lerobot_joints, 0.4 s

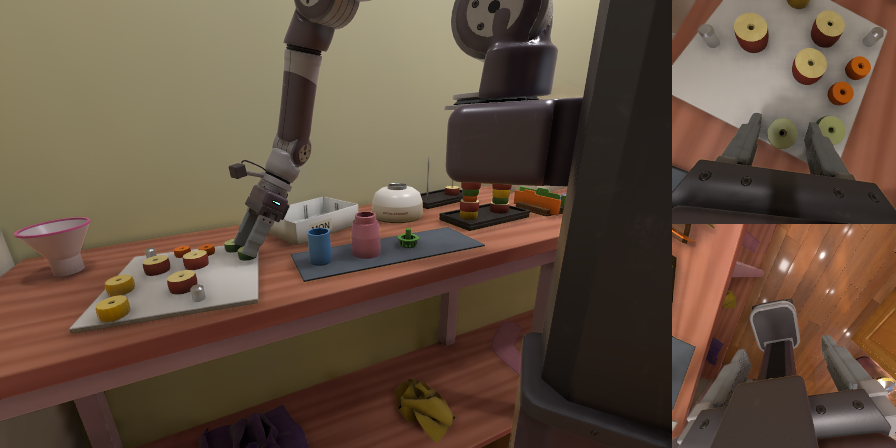R joints -13 4 18 127 0 31 13, 326 -124 1108, 0 0 -100, 0 -100 0, 94. L joints 85 44 45 75 -90 30 -30, -13 630 898, -48 28 -83, 50 87 0, 57. Torso joints 829. Base. Camera -460 147 1141, 82 48 -31, 49 -87 -5
{"right_j1.pos": -13.4, "right_j2.pos": 4.4, "right_j3.pos": 17.6, "right_j4.pos": 126.8, "right_j5.pos": 0.0, "right_j6.pos": 31.3, "right_j7.pos": 13.4, "right_grip.pos": 100, "left_j1.pos": 85.1, "left_j2.pos": 44.0, "left_j3.pos": 44.5, "left_j4.pos": 75.2, "left_j5.pos": -89.6, "left_j6.pos": 29.9, "left_j7.pos": -29.8, "left_grip.pos": 60, "t1.pos": 828.6, "forward.pos": 0.0, "left.pos": 0.0, "turn_left.pos": 0.0}

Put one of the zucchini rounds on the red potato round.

{"right_j1.pos": -13.5, "right_j2.pos": 4.4, "right_j3.pos": 17.6, "right_j4.pos": 126.8, "right_j5.pos": 0.0, "right_j6.pos": 31.3, "right_j7.pos": 13.5, "right_grip.pos": 100, "left_j1.pos": 85.1, "left_j2.pos": 45.4, "left_j3.pos": 45.2, "left_j4.pos": 73.6, "left_j5.pos": -90.7, "left_j6.pos": 29.8, "left_j7.pos": -28.6, "left_grip.pos": 60, "t1.pos": 828.6, "forward.pos": 0.1, "left.pos": 0.0, "turn_left.pos": 0.0}
